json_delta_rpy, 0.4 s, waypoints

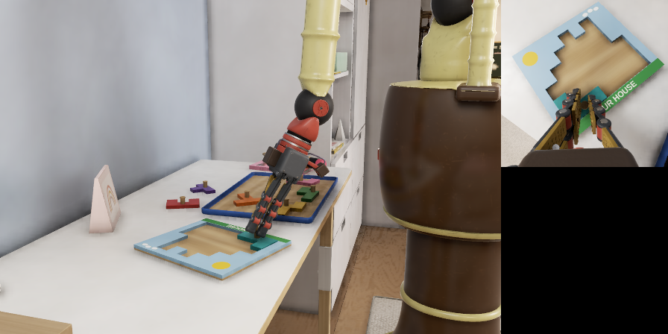R 379 404 46, 35 30 -89, 65 -76 0, 12. Camera -53 1347 400, 42 -88 -22, -91 -42 -1

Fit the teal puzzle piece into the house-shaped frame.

{"arm": {"position": {"x": 0.2, "y": -0.4, "z": -0.7}, "rotation": {"roll": -0.1, "pitch": 0.0, "yaw": 0.0}, "grip": 0.22}}
